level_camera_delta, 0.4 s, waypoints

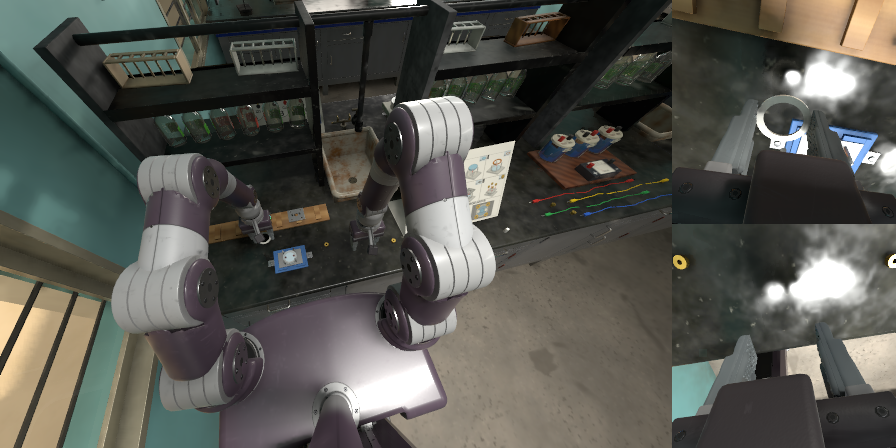R 91 664 345, 0 100 1, 97 -1 24, 58. L -262 710 397, -1 100 -1, 97 1 24, 49. Base. Camera 778, 0 84 54, 100 0 0

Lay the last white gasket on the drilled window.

R500500500499500500500 L585505449500502498496 B500500500
